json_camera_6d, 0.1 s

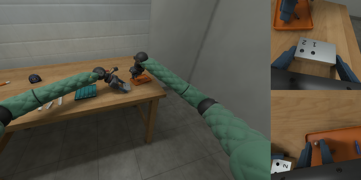R -7 -109 904, -23 48 84, 83 -35 43, 20. L -80 -23 828, 75 41 52, 19 62 -77, 90. Camera 522, 0 -78 -63
{"right": {"position": [-0.007, -0.109, 0.904], "rotation": [-0.506, -0.801, 0.320, 0.831, -0.352, 0.432], "gripper": 0.020}, "left": {"position": [-0.080, -0.023, 0.828], "rotation": [0.632, -0.672, -0.385, 0.188, 0.615, -0.766], "gripper": 0.090}}

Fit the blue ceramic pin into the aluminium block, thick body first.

{"right": {"position": [-0.006, -0.120, 0.895], "rotation": [-0.510, -0.794, 0.331, 0.830, -0.353, 0.431], "gripper": 0.020}, "left": {"position": [-0.080, -0.022, 0.829], "rotation": [0.632, -0.673, -0.384, 0.189, 0.615, -0.766], "gripper": 0.080}}
